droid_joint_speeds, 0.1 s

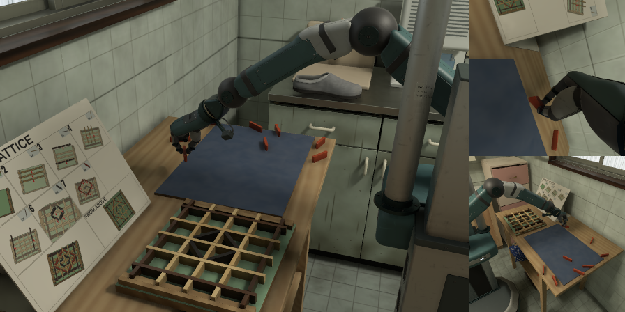R joints -86 47 79 7 -33, 123 726 80, 35 21 -91, -37 93 7, 0, tips 16 38 124, 17 56 126, 6 44 67. Torso joints 545. Base. Camera -953 221 662, 85 28 -45, 32 -95 1

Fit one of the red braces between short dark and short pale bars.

[-0.14, -0.56, 1.01, -0.47, -0.01, 1.00, 0.000, 0.000, 0.000, 0.000, 0.000, 0.000, 0.000, 0.001, -0.013, 0.000, 0.000, 0.000, 0.00]
